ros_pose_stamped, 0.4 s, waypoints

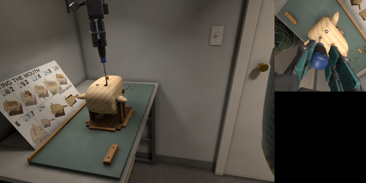R 715 -252 1225, -1 -1 -100, 64 -77 0, 31. Base. Camera 293 341 1329, 37 -83 -42, -92 -39 -4
pose: {position: {x: 0.7149, y: -0.2523, z: 1.2247}, orientation: {x: 0.940, y: 0.342, z: -0.006, w: 0.004}}
gripper: {position: 0.0309}
base: {forward: 0.0000, left: 0.0000, turn_left: 0.000}

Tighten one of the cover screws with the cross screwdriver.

pose: {position: {x: 0.7109, y: -0.2501, z: 1.2244}, orientation: {x: 0.708, y: 0.706, z: -0.006, w: 0.002}}
gripper: {position: 0.0000}
base: {forward: -0.0001, left: 0.0000, turn_left: 0.000}
